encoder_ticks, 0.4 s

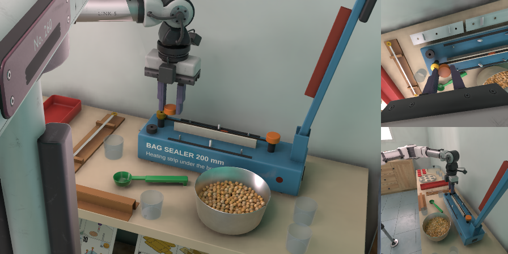R joints -18 94 91 92 -94 -89 -58, 728 -260 131, 0 0 -100, -27 -96 0, 29. Torso joints 611. Base. Camera -300 -310 710, 85 0 -52, 4 -100 7
1846,3118,3079,3089,980,1034,1384,29,611,0,0,2048

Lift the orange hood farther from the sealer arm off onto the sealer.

1926,3125,3091,3082,973,1046,1313,1,606,0,0,2048
